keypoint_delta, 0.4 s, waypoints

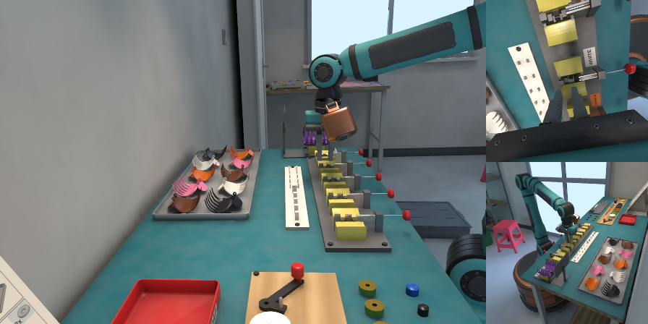R 206 294 978, -3 100 0, 99 3 -10, 18. Camera 365, -2 29 96, 100 5 0

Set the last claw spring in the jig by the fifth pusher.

R406505401503502500512500499
